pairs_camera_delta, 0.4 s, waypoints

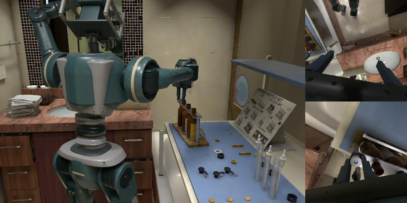R 174 -17 1561, -3 97 24, 73 19 -66, 27. L -308 -355 1393, 0 96 28, -90 -12 41, 110. Base. Camera 1462, 0 -96 -28

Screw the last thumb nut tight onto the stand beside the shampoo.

R: position x=-1 y=+2 z=+1 rotation rx=+0.0 ry=+46.7 rz=+13.6 grip=-10 | L: position x=+0 y=+0 z=+0
